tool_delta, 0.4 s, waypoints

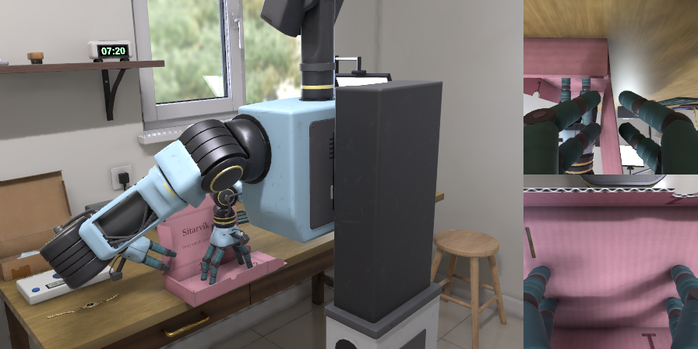R -113 571 1193, 0 100 0, -72 0 -69, 112, tips 19 -67 131, 19 67 131, -19 67 131, -19 -66 131. L -268 504 1134, 60 57 56, -68 0 73, 17, tips 19 15 131, 19 -17 131, -19 -18 131, -19 16 131. Base. Camera 584, -1 25 97, 100 3 0

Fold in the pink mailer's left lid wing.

R501499509499501500491t500505502i500497502m500498502r500504502 L497499506500500500487t500492500i500506500m500500500r500499500 B500500500
